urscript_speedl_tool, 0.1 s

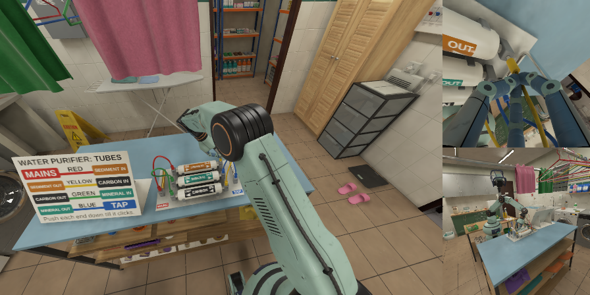R -10 574 502, 49 87 2, 85 -48 22, 0, tips 0 -1 147, 7 7 148, -9 5 148. Base. Head -12 46. Camera 687, 0 72 70, 100 0 0

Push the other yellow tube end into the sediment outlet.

speedl(in_tool([-0.004, -0.002, -0.003, 0.00, 0.00, 0.00]), a=5)
rq_move(226)
set_thumb([0.000, 0.000, 0.000])
set_index([0.000, 0.000, 0.000])
set_middle([0.000, 0.000, 0.000])
set_base([0.000, 0.000, 0.00])
set_head([0.00, 0.00])
